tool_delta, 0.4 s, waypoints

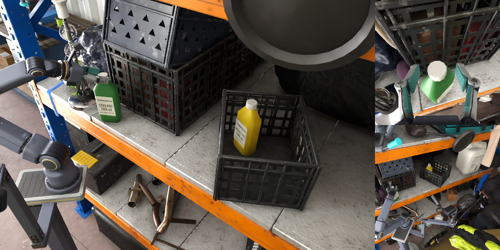R -314 584 957, 69 47 55, 62 0 -79, 67. Camera 1911, 0 65 76, 100 -1 0

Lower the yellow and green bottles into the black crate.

R500500509500500500487
